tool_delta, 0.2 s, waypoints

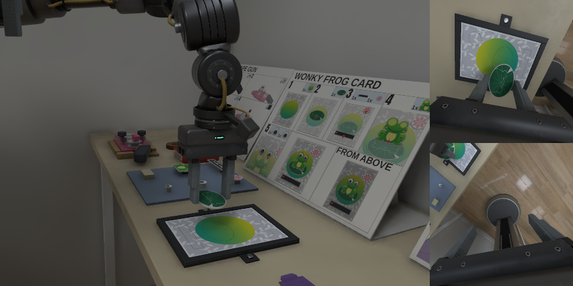R -288 -22 465, 0 100 0, -16 0 -99, 110. L 1 241 598, -1 100 0, -91 -1 -41, 49. Base. Camera 306, 1 24 97, 100 -4 0

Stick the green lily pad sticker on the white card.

R500500500 L522497510501500500495 B500500500
